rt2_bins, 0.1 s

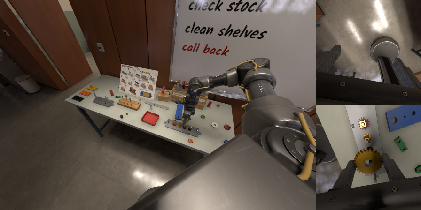R 432 -430 131, 1 0 -100, 66 -75 1, 56. L 458 433 471, 1 0 -100, 0 -100 0, 110. Base. Head -28 46. Camera 113 -34 754, 62 -33 -71, -47 -88 0

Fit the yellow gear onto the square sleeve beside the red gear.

0 128 128 128 128 128 128 148 128 128 128 128 128 128 0 128 128 128 128 128
